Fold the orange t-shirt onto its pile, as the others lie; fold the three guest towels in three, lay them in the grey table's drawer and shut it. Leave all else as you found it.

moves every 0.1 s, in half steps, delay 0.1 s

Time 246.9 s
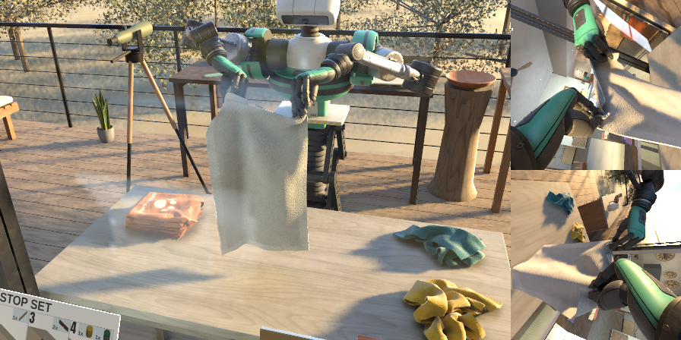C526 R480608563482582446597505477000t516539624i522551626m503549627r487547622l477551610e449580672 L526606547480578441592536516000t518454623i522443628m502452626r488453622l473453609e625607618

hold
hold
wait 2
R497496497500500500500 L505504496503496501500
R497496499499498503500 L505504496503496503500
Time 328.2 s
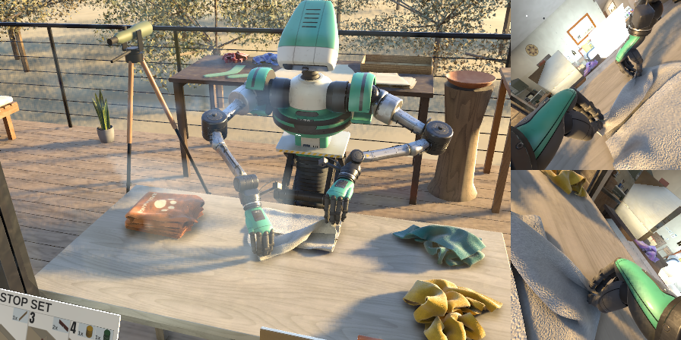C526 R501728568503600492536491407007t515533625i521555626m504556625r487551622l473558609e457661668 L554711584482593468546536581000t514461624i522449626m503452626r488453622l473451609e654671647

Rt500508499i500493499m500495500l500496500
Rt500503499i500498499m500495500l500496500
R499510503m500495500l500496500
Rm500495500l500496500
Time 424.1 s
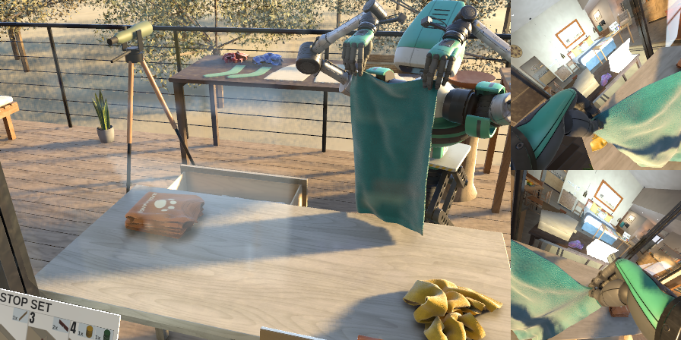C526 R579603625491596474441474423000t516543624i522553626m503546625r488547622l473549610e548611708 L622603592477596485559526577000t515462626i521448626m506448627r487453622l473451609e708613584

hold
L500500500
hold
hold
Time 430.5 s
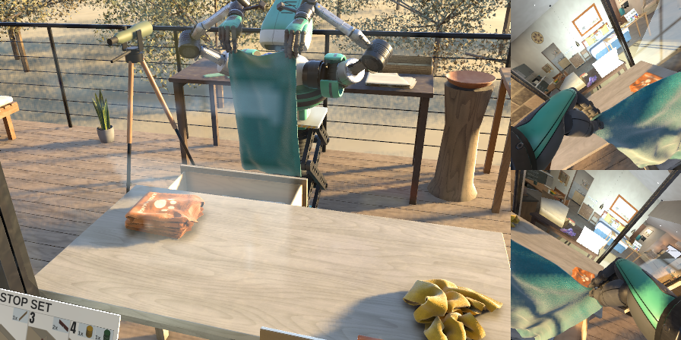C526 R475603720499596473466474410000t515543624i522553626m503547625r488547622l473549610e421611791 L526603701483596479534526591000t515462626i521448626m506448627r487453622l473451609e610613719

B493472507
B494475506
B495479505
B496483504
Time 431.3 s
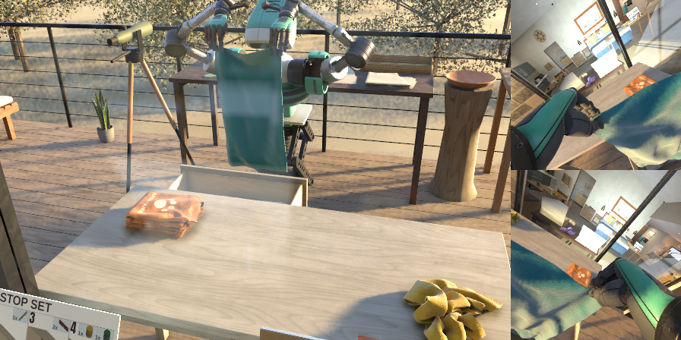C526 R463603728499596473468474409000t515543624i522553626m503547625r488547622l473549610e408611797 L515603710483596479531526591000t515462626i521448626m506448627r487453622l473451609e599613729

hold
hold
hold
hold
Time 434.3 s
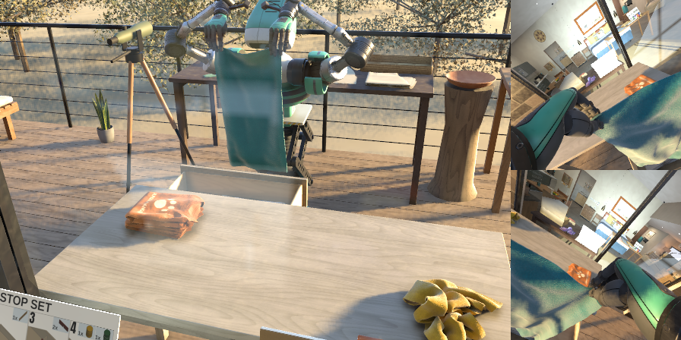C526 R463604728499596473468474409000t515543624i522553626m503547625r488547622l473549610e408611797 L515604710483596479531526591000t515462626i521448626m506448627r487453622l473451609e599613729

R502512499502500499500 L504514499502500499500
R502518499 L504518501
R504524499503498501500 L504522499501498497500
R503526497504498501500 L504526499503498497500
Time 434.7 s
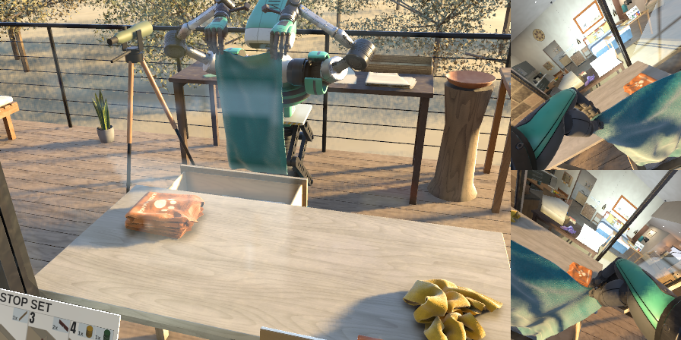C526 R464607728499597474469475408000t515543624i522553626m503547625r488547622l473549610e408613796 L516608709484597479531525592000t515462626i521448626m506448627r487453622l473451609e601615729

R502530495 L503534497
R502536495504500501500 L505538496503500497500
R502538493504500501500 L505538496503500497500
R502536493504498501500 L505538496503498497500
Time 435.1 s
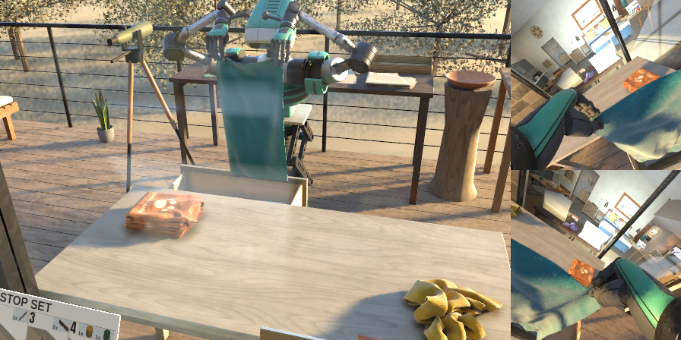C526 R464614727499597477469478408000t515543624i522553626m503547625r488547622l473549610e407614796 L516615709486597481531522592000t515462626i521448626m506448627r487453622l473451609e602617728

R502536493506498500500 L502538495503498497500
R499536492 L501538496503500497500
R499538492504500499500 L501538496503500497500
R499538492504500501500e494510502 L502538495503498497500e511512501
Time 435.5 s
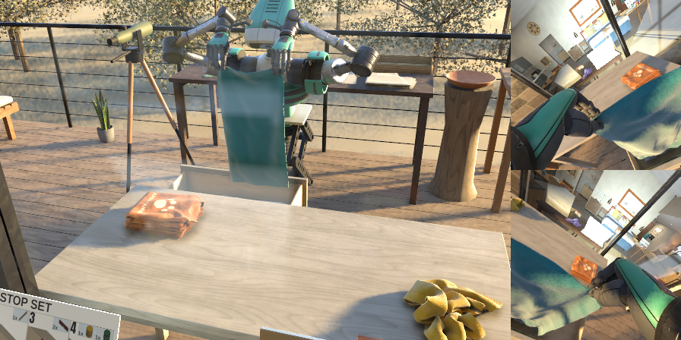C526 R464622725499598480470481407000t515543624i522553626m503547625r488547622l473549610e405618795 L517623708488598484531519593000t515462626i521448626m506448627r487453622l473451609e604621727

R499538492504500501500 L501538496504498499500e511510502
R497536492504500499500 L498538494504500499500
R497538491 L497540492504500499500
R495536487502500499500 L496540489504500499500
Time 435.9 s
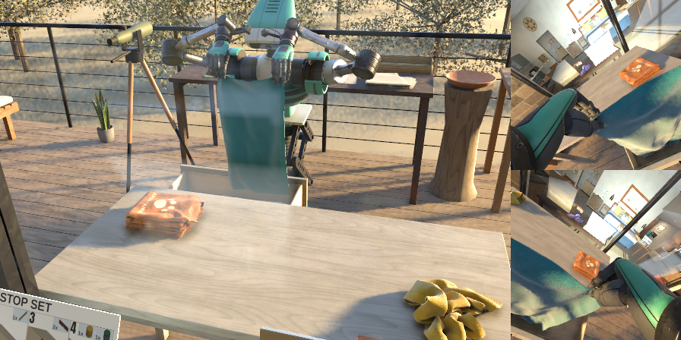C526 R464631723500599483469484406000t515543624i522553626m503547625r488547622l473549610e404621795 L517633706490599486531516594000t515462626i521448626m506448627r487453622l473451609e606625727

R495534485502500499500 L495538485
R495532485504500499500 L495534485502500499500
R493530481500500500500 L494530483
R492524477 L493528479
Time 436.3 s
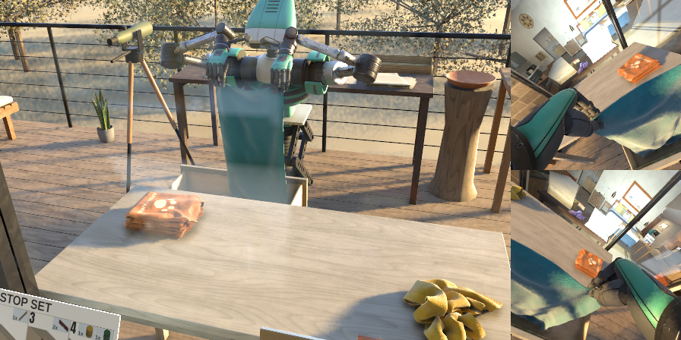C526 R463639719500599485469486406000t515543624i522553626m503547625r488547622l473549610e403625794 L515640703490599488531514594000t515462626i521448626m506448627r487453622l473451609e607628726

R490522472496500501500 L492524471498500501500
R489520468 L491522467496500501500
R489522468496500501500 L489522468496500501500
R490522470 L490522470496500501500
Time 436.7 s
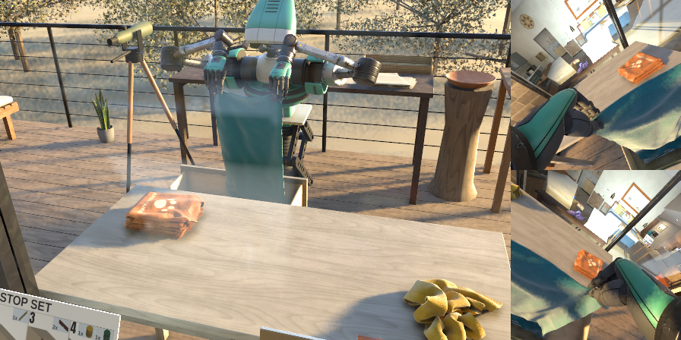C526 R460643713499599483469483406000t515543624i522553626m503547625r488547622l473549610e403628793 L513646696490599486531516594000t515462626i521448626m506448627r487453622l473451609e607631725

R491524474496500501500 L490524472494500502500
R493524475494500502500e497508499 L490526472494500502500
R494522477494500500500e498506501 L492524475
R493520479 L495522479496500501500
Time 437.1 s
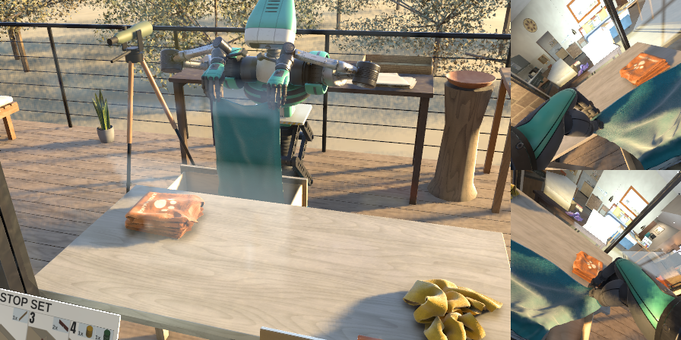C526 R459648707499598480469480407000t515543624i522553626m503547625r488547622l473549610e402629792 L511651690489598483531519593000t515462626i521448626m506448627r487453622l473451609e606634724

R492520482496500501500 L494522483496500501500
R495516485 L495516485
R496514489496498501500 L495514487496500501500
R497512491 L497512491
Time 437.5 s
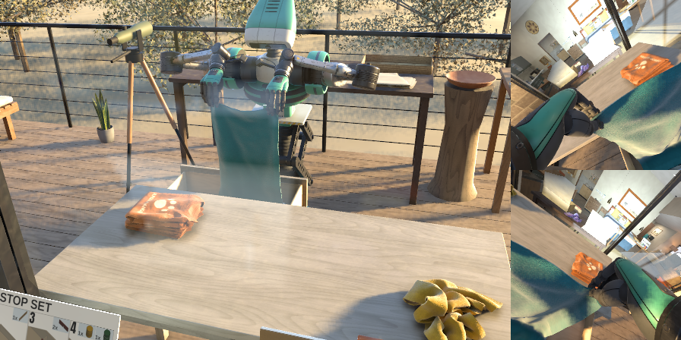C526 R457652704498598478470479407000t515543624i522553626m503547625r488547622l473549610e402631791 L510654687489598482531521593000t515462626i521448626m506448627r487453622l473451609e606636724

R497508492498500501500 L497510492
R498506494 L498506494
hold
R500500500
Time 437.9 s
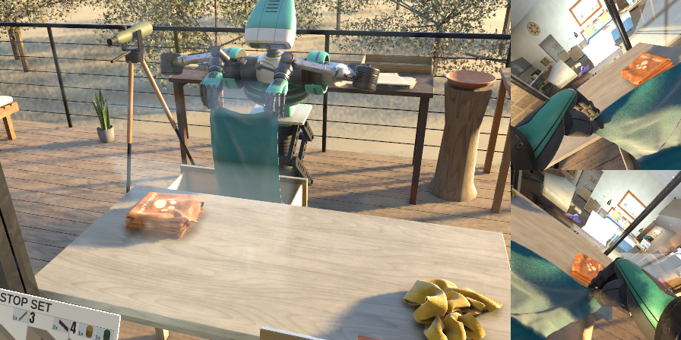C526 R457654702498597477470478407000t515543624i522553626m503547625r488547622l473549610e402632791 L510657685488597481531522593000t515462626i521448626m506448627r487453622l473451609e606637723

hold
hold
hold
hold
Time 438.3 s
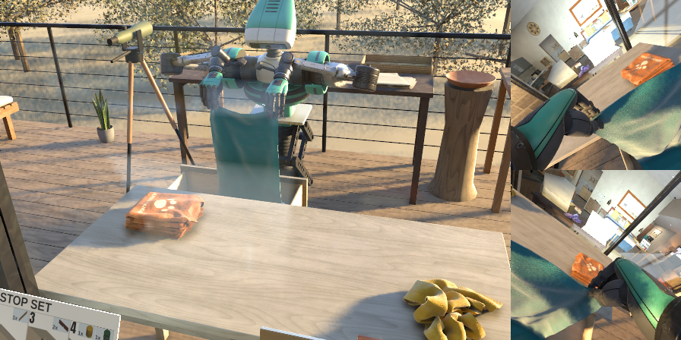C526 R457654702498597477470477407000t515543624i522553626m503547625r488547622l473549610e402632791 L510656685488597481531522593000t515462626i521448626m506448627r487453622l473451609e606637723

hold
hold
hold
L500500500
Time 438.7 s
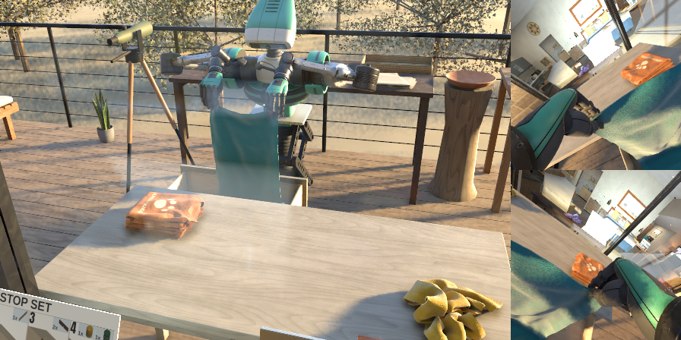C526 R457654702498597477470477407000t515543624i522553626m503547625r488547622l473549610e402632791 L510656685488597481531522593000t515462626i521448626m506448627r487453622l473451609e606637724

hold
hold
hold
hold
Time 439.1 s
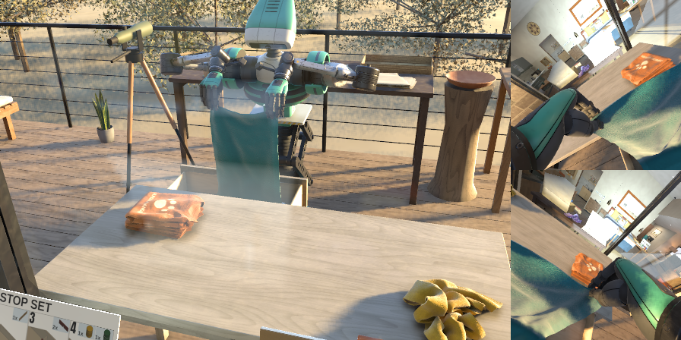C526 R457654702498597477470477407000t515543624i522553626m503547625r488547622l473549610e402632791 L510657685488597481530522593000t515462626i521448626m506448627r487453622l473451609e606637723

hold
hold
hold
hold
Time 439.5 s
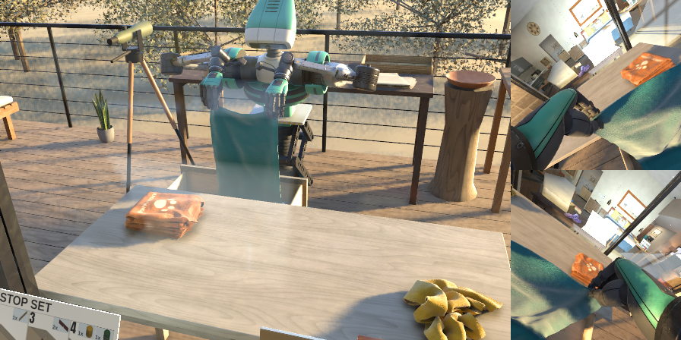C526 R457654702498597477470477407000t515543624i522553626m503547625r488547622l473549610e402632791 L510657685488597481531522593000t515462626i521448626m506448627r487453622l473451609e606637723

hold
hold
hold
hold
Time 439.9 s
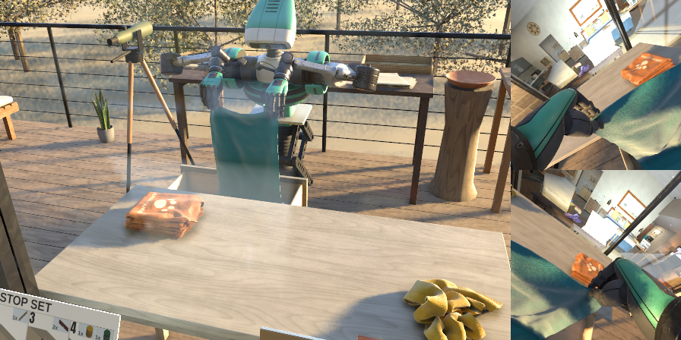C526 R457654702498597477470477407000t515543624i522553626m503547625r488547622l473549610e402632791 L510657685488597481531522593000t515462626i521448626m506448627r487453622l473451609e606637723

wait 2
R499504496 L499502496
R497508492498500501500 L497508492498500501500
R495514487 L495516487496500501500e500502500
R493520481496500501500 L493520481e502504499
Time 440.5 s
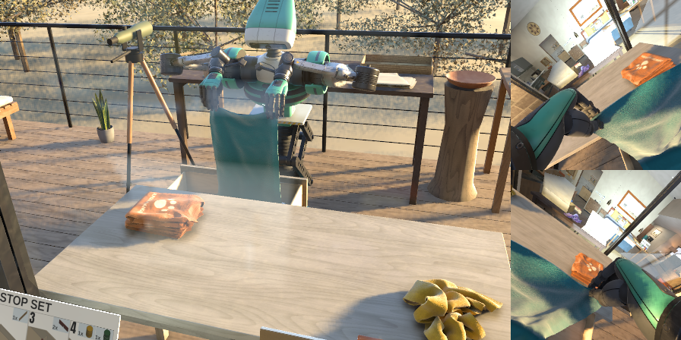C526 R456655701497597477470477407000t515543624i522553626m503547625r488547622l473549610e402633791 L509657684488597480531523593000t515462626i521448626m506448627r487453622l473451609e606637723

R492526475 L492526475496500501500e497508497
R490530472494500500500 L490530472494500502500
R490532470 L490532472494498502500
R490530470494500502500 L490530470
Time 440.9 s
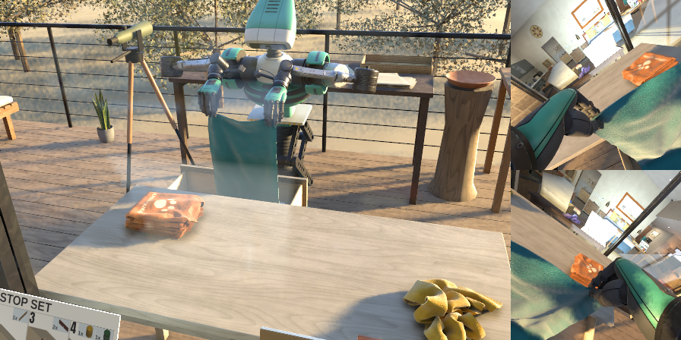C526 R454662695497596474470474408000t515543624i522553626m503547625r488547622l473549610e402637789 L507664678487596477530526592000t515462626i521448626m506448627r487453622l473451609e605640722

R490532472494500502500e504508492 L490532470494500502500
R490532472494500502500 L490532472
R490530472494500502500 L492530471495500504500
R490532472496500501500 L492532471495500504500
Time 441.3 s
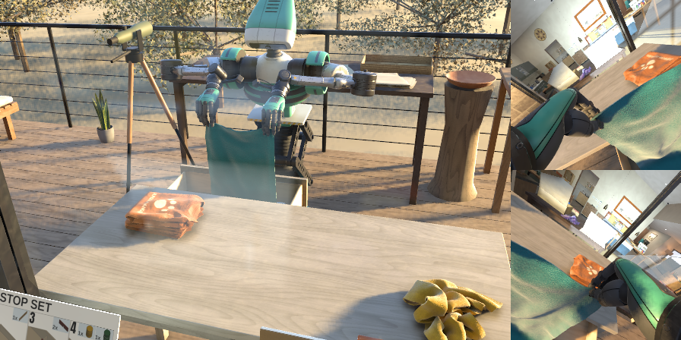C526 R453667689496596471470471409000t515543624i522553626m503547625r488547622l473549610e402638788 L505669672486596474530529591000t515462626i521448626m506448627r487453622l473451609e603642722

R490530472494500500500 L490530472494500502500
R490530472 L491528474494500502500
R492526477496500501500 L492526477
R494520483496500501500 L493520481496500501500
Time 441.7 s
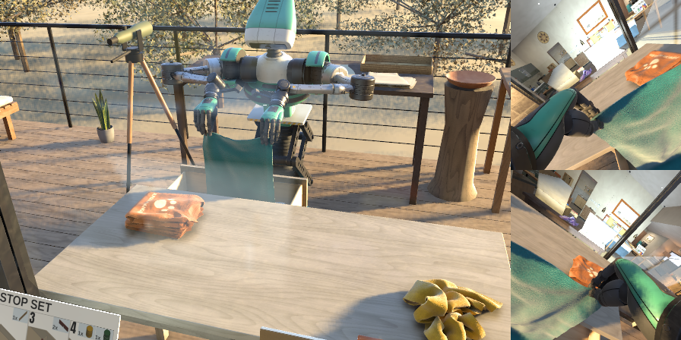C526 R450675682495595468470468410000t515543624i522553626m503547625r488547622l473549610e404643785 L503677665484594470529533590000t515462626i521448626m506448627r487453622l473451609e601646720

R495512487496500501500 L495514487
R497508491 L497510491
L498504494498498501500
hold
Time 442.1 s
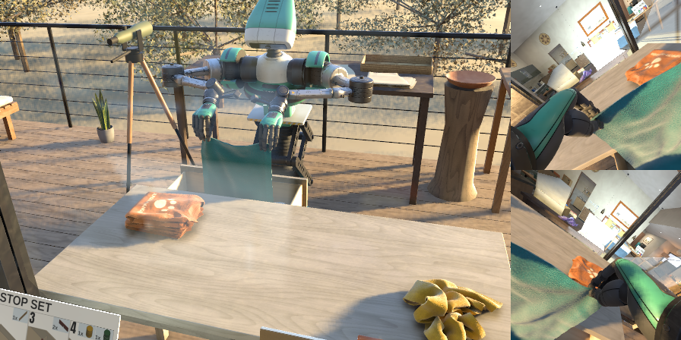C526 R449678680495594466471466411000t515543624i522553626m503547625r488547622l473549610e404644784 L502680662484594469529534589000t515462626i521448626m506448627r487453622l473451609e600648720

R500498500
hold
L501498502
hold
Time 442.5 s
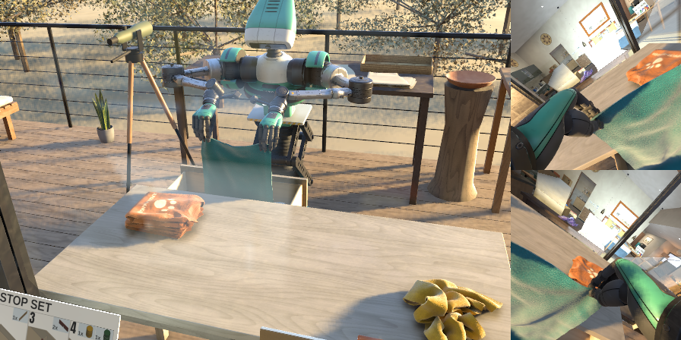C526 R449678679495594466471466411000t515543624i522553626m503547625r488547622l473549610e404644784 L502680662484594469528535589000t515462626i521448626m506448627r487453622l473451609e600648720

L501498502
hold
hold
hold
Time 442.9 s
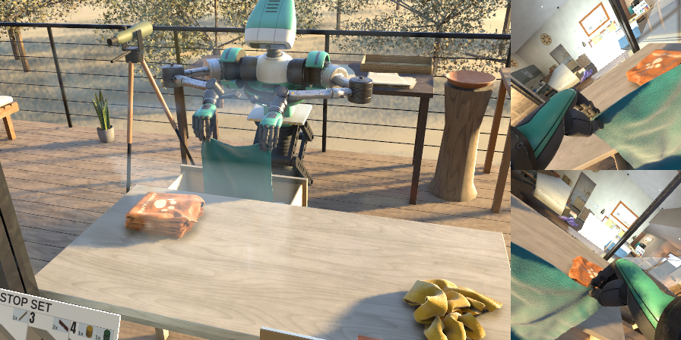C526 R449678679495594466471466411000t515543624i522553626m503547625r488547622l473549610e404644784 L502680662484594469528535589000t515462626i521448626m506448627r487453622l473451609e600648720

hold
hold
hold
hold
